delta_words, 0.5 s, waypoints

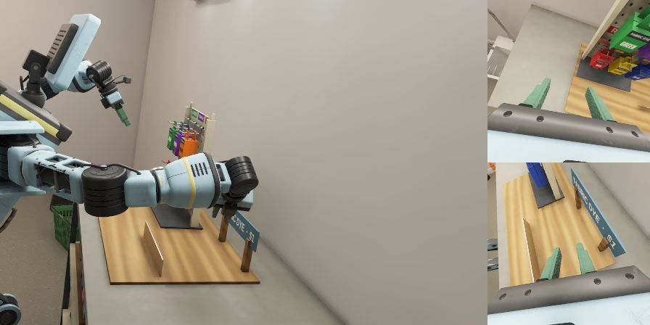R 10 395 1234, -13 71 69, 99 1 17, 30. L -418 280 1831, 52 82 23, 41 0 -91, 68. Base. Camera 1420, 3 19 98, 98 -17 0

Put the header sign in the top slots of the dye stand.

R right 2 down 1 away 1 tipaway 0 L right 2 down 1 away 1 tipaway 0 B544495607
